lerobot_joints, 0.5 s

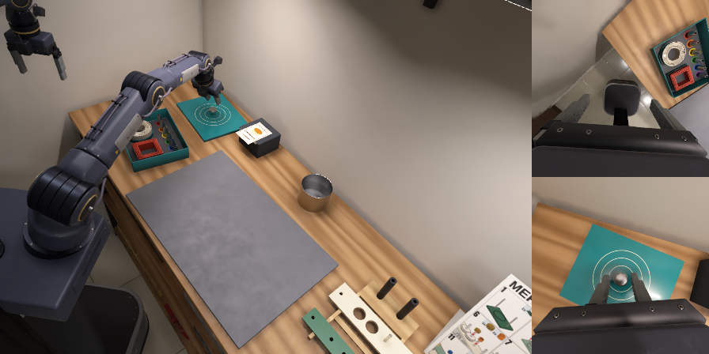R joints 9 71 -19 26 -5 55 9, 759 -398 945, 38 -16 -91, -38 -93 0, 37. L joints -29 30 0 79 -18 81 33, 473 57 1154, 0 0 -100, 0 -100 0, 110. Torso joints 574. Base. Camera -399 -638 1791, 68 -1 -73, 11 -99 12
{"right_j1.pos": 9.0, "right_j2.pos": 70.8, "right_j3.pos": -19.1, "right_j4.pos": 26.2, "right_j5.pos": -5.3, "right_j6.pos": 54.7, "right_j7.pos": 9.3, "right_grip.pos": 34, "left_j1.pos": -28.6, "left_j2.pos": 30.3, "left_j3.pos": -0.2, "left_j4.pos": 78.9, "left_j5.pos": -17.8, "left_j6.pos": 81.0, "left_j7.pos": 32.8, "left_grip.pos": 100, "t1.pos": 573.9, "forward.pos": 0.0, "left.pos": 0.0, "turn_left.pos": 0.0}

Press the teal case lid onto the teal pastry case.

{"right_j1.pos": 9.7, "right_j2.pos": 72.8, "right_j3.pos": -19.2, "right_j4.pos": 24.5, "right_j5.pos": -5.4, "right_j6.pos": 53.7, "right_j7.pos": 9.7, "right_grip.pos": 34, "left_j1.pos": -28.6, "left_j2.pos": 30.4, "left_j3.pos": -0.2, "left_j4.pos": 78.9, "left_j5.pos": -17.7, "left_j6.pos": 81.0, "left_j7.pos": 32.8, "left_grip.pos": 100, "t1.pos": 573.9, "forward.pos": 0.2, "left.pos": 0.1, "turn_left.pos": 0.0}
